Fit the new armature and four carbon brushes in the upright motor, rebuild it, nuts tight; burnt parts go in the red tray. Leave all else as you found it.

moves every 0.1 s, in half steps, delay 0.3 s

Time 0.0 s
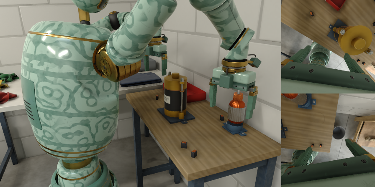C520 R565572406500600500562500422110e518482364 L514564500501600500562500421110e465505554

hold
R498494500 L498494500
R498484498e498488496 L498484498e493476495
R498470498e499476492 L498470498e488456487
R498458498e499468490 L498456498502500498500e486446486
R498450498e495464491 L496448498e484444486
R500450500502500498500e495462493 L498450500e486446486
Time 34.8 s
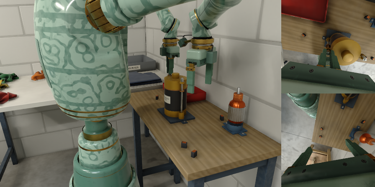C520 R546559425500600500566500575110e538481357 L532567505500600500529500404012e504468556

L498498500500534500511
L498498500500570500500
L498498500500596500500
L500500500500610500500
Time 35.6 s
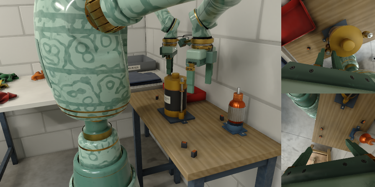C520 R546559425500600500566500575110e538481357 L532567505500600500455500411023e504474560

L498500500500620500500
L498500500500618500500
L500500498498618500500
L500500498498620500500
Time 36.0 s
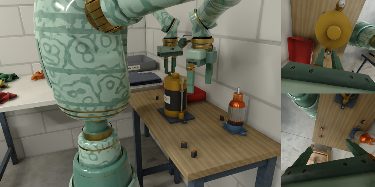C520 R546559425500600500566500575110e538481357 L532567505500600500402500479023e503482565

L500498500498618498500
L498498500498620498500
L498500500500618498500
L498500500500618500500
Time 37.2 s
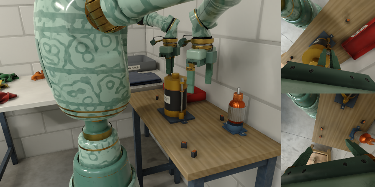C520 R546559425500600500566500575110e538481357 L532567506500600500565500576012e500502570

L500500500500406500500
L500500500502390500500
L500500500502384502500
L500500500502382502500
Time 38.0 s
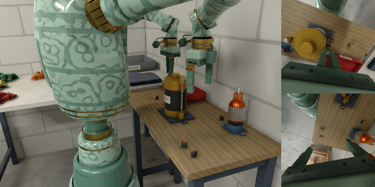C520 R546559425500600500566500575110e538481357 L532567505500600500451500587012e502494569

L500500500502380502500
L498500500502382502500
L498500500502382500500
L498500500502382500500
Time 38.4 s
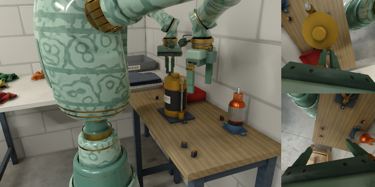C520 R546559425500600500566500575110e538481357 L532567505500600500402500517012e503487567

L498500500500382502500e504462481
L498500500500382502500
L498500500502382502500
L498500500502386502500
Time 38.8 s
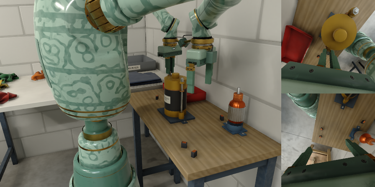C520 R546559425500600500566500575110e538481357 L532566505500600500425500434012e503480564

L498500500502398500500
L498500500502418500500
L498500500500454500500
L498500500500484500500
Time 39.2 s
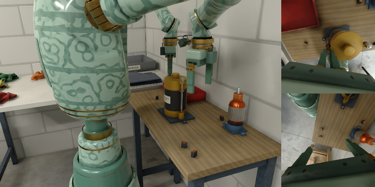C520 R546559425500600500566500575110e538481357 L532566505500600500501500400012e504472559

hold
hold
L498500500500534500511
L498500500500570500500
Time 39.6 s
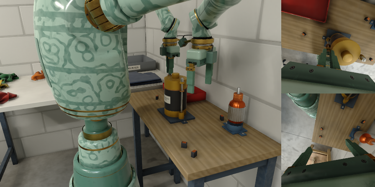C520 R546559425500600500566500575110e538481357 L532566505500600500531500405012e504468556

L500498500500596500500
L500498500498612500500
L500500500498618500500
L500500500500618500500
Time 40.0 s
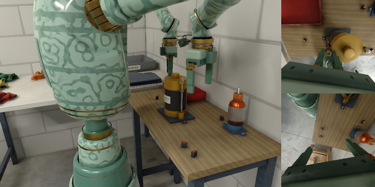C520 R546559425500600500566500575110e538481357 L532566505500600500497500400023e504471558

L500500498500618500500
L500500498498618500500
L500498500498618498500
L498498500498620498500
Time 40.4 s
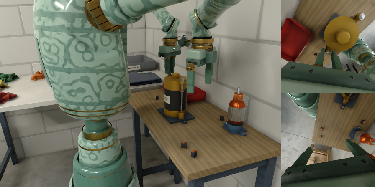C520 R546559425500600500566500575110e538481357 L532566505500600500421500439023e503478563

L498500500500620500500
L500500500500620500500
L500500500498620498500
L500500500498618498500
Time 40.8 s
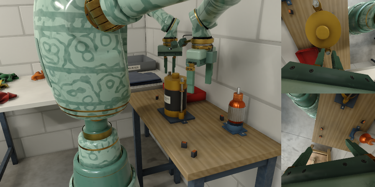C520 R546559425500600500566500575110e538481357 L532566505500600500403500524023e503486567

L498500500500618500500
L498500500500618500500
L500500498498618500500
L500500498498616498500
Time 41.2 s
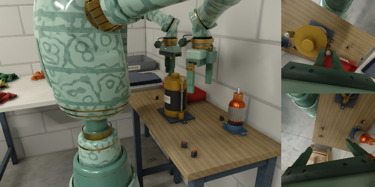C520 R546559425500600500566500575110e538481357 L532566506500600500459500591023e502493569

L498498500498602498500
L498498500500582500477
L500500500500544500500
L500500498500504500500
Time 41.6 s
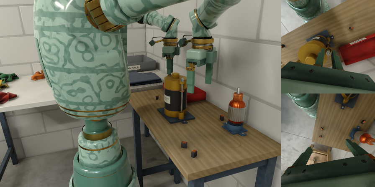C520 R546559425500600500566500575110e538481357 L532566505500600500543500590023e501500569

L500500498500464500500
L500500498500434500500
L500500498500408500500
L500500500500392500500
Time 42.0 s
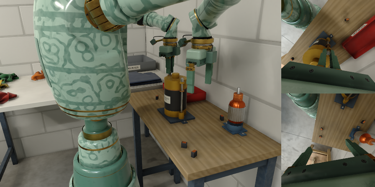C520 R546559425500600500566500575110e538481357 L532566506500600500562500579012e500502570

L500500500502386500500
L500500500502386502500
L500500500502384502500e507462493
L500500500502384500500
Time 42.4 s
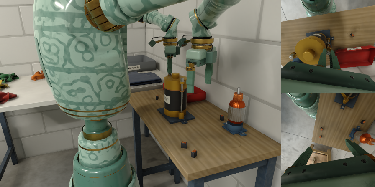C520 R546559425500600500566500575110e538481357 L532566505500600500496500600012e501498570

L500500500502384500500
L500500500502384502500
L500500500502386502500
L500500500502386500500
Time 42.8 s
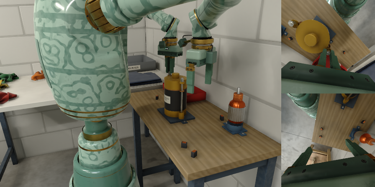C520 R546559425500600500566500575110e538482357 L532566505500600500420500561012e502490568

L498500500502384500500
L498500500502384502500
L498500500500386502500
L498500500502386500500
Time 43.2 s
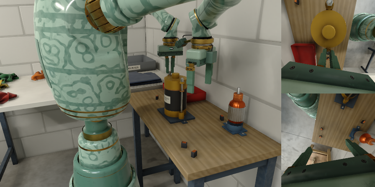C520 R546559425500600500566500575110e538481357 L532566505500600500402500478012e503483566

L498500500502384500500
L498500500500384502500
L498500500500384502500
L498500500502388500500
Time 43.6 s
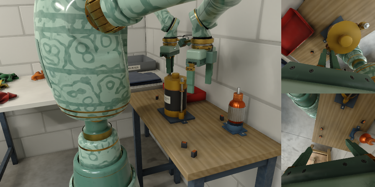C520 R546559425500600500566500575110e538481357 L532566505500600500454500411012e504476562

L498500500502402500500
L498500500500420502500
L500494500500454500500e498492498
L500490500
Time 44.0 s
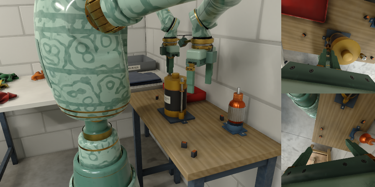C520 R546559425500600500566500575110e538481357 L532566505500600500536500407012e504469557

L498492500500498500500e497502508
Le499504506
hold
hold
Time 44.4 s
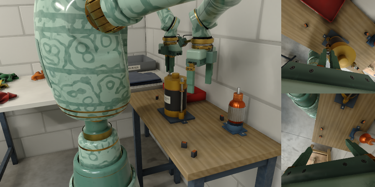C520 R546559425500600500566500575110e538481357 L532565505500600500561500421012e504466555

R497480506 L500482500
R496462521500502500481 L500468502
R494468549 L497466512
R491484578500500500464 L497478527
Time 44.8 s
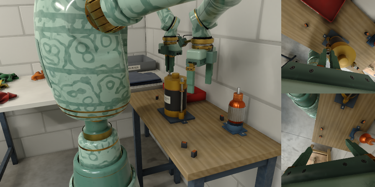C520 R546558425500600500566500575110e538481357 L532564505500600500561500421012e504466556

R490496600 L500504548
R487500612500500500479 L500532564e482538552
R486502617 L498558567e484574566
R486504615502500498483 L498576565e485588562
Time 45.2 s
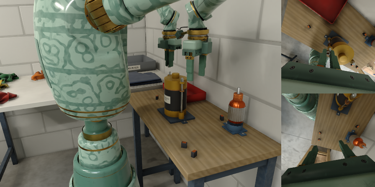C520 R545553438500600500567500574069e544477366 L532559509500600500561500421012e500463559

R487502608 L499584563e480590555
R487504596502500500495 L497586563e474586549
R492512567 L497584563e473578540
R495518539 L497584563e470578534
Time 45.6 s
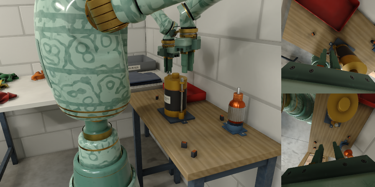C520 R542553462500600499567500574031e554476392 L532573524499600500561500421012e496476571

R498512516 L499584561e469574528
L499580561
L498572551
L498562536
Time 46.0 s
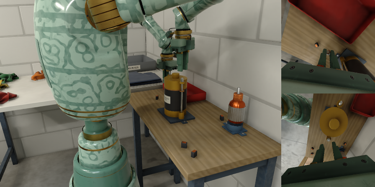C520 R540556475500600499567501574026e556478408 L531592538499600500561500421012e491494580

L501548522
L501536512
L500530504
L498528500
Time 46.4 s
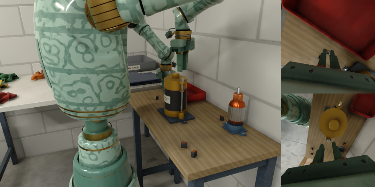C520 R540556476500600500567500574026e556479409 L531607548499600500561500421012e487506583

L498518500
hold
hold
hold
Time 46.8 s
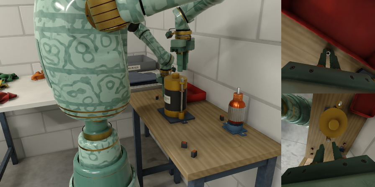C520 R540556475500600500567500574026e556479409 L531613549500600500561500421012e487511581

R500510500500498500500 L500502498500500500511
R500522502
R500528502
R500530500
R498534500
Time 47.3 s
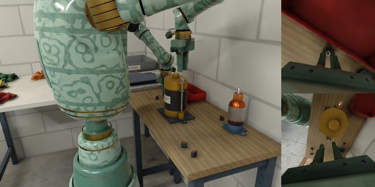C520 R540557475500600500567500575026e557479409 L531614549500600500561500421023e487511581

R498534500
R498524500
R500512500500500500474 L498496500
L498484500
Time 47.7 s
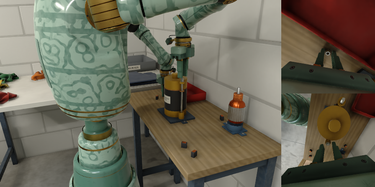C520 R540564476500600500566500575026e557484410 L531614549500600500561500421023e487512581

L498468500
R500500500 L492450501500504500500
L482436500500508500500
L468424500500514500500
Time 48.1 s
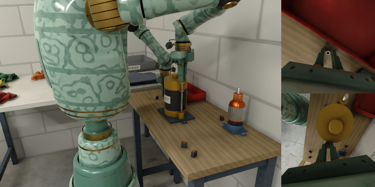C520 R540567476500600500566500575012e558486411 L531612549500600500561500421023e487511582

L460414501498518500500
L456410501498518502500e447458532
R500500500500494500500 L454408500500518502500
R500500500500466500500 L454408500500520500500
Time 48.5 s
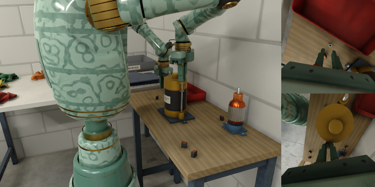C520 R540567476500600500566500575012e558486411 L527599549500600500556500417023e482502587

R500500500500442500500e497482508 L454408501500520502500
R500500500500458500500 L456414501500518502500
R500500500500484500500 L460420501500518502500
L468436500500514502500
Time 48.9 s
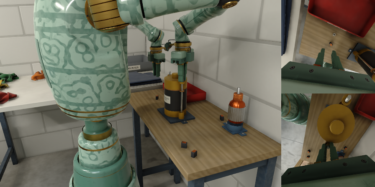C520 R540567476500600500558500582012e557485411 L517579549501600500544499410023e469492594

L478456499500510502500
L488476499
L496492500
hold
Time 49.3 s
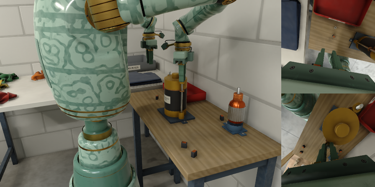C520 R540567476500600500541500591012e557483412 L509562549501600500532500405023e458485596

hold
R500500500500470500500
R500500500500436500500
R500500500500412500500
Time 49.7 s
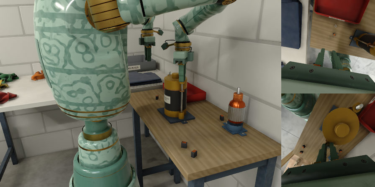C520 R540567476500600500541500591012e557483412 L507559549500600500530500405023e457484597

R500500500500398500500
R500500500498392502500
R500500500498390502500
R502500500498390500500
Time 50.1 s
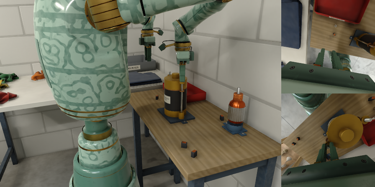C520 R540567476500600500501500600012e557481413 L507559549500600500531500405023e457484597

R502500500500390500500
R502500500500390500500e493478511
R502500500498390500500
R502500500498388500500
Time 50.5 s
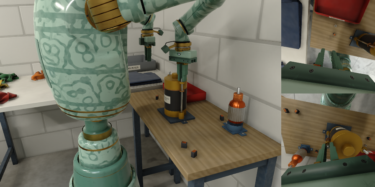C520 R540567476500600500427500569012e556478414 L507559549500600500531500405023e457484597

R502500500498390500500
R502500500500390500500
R502500500500388500500
R502498500498388500500
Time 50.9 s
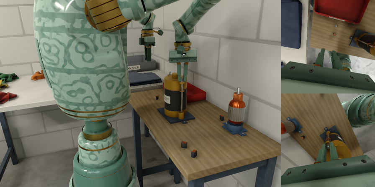C520 R540567476500600500400500492012e555474417 L507559549500600500531500405023e457483597

R502498500498390500500
R502498500498390500500
R502498500498392500500
R502498500498406500500
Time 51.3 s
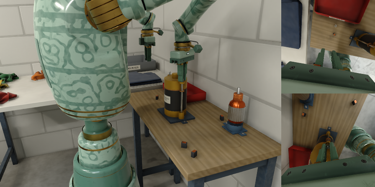C520 R540567476500600500439500421012e554472418 L507559549500600500531500405023e457483597

R502498500498424500500
R502498500500456500500
R502498500500484500500
hold
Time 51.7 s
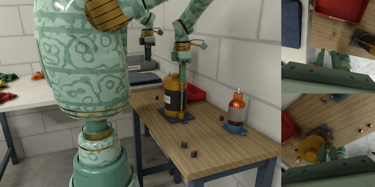C520 R540567476500600500512500401012e553470419 L507559549500600500531500405023e457483597

hold
R502498500500536500511
R502498500500572500500
R502500500500596498500e502506500
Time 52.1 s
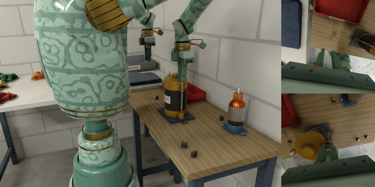C520 R540567476500600500533500405012e553469419 L507559549500600500531500405023e457483597

R500500498500610498500
R498500500502618500500
R498500500502618500500e503506494
R500500498502618498500
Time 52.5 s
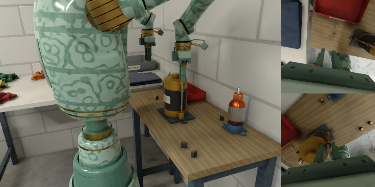C520 R540567476500600500488500401023e553470419 L507559549500600500531500405023e457483597

R500498500500618498500
R498498500500620500500
R498500500502620498500
R500500498502618498500
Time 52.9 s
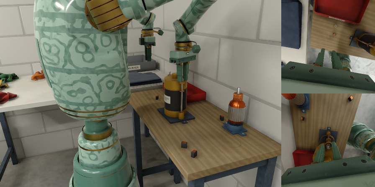C520 R540567476500600500415500447023e554472417 L507559549500600500531500405023e457483597

R500500498502618500500
R498500500502618500500e502514496
R498500500500620498500
R498498500500620498500
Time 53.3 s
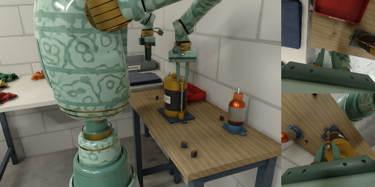C520 R540567476500600500406500533023e555476415 L507559549500600500531500405023e457483597

R500500500500618500500
R500500500502618500500
R500500498502618498500
R498500498500602498500
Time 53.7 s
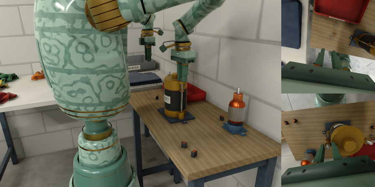C520 R540567476500600500467500594023e556479414 L507559549500600500531500405023e457484597

R498500500500582500477
R498500500500544500500e500504502
R500498500500506500500
R500498500500464500500
